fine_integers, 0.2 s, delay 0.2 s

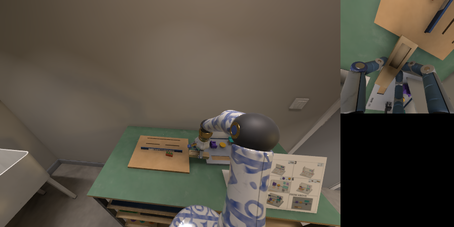R 514 13 967, 7 3 -100, 100 -4 7, 26, tips 0 -32 147, 10 12 142, -11 12 142. Base. Camera 28 160 1621, 81 8 -58, 10 -100 0
51388,1331,96655,22421,21529,1153,2632,0,-3216,14662,1041,1162,14169,-1055,1165,14169,0,0,0

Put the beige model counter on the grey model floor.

53738,-9764,97166,21578,21982,1629,1121,0,-316,13362,1541,-738,13869,-1455,-735,13869,-2,-4,1
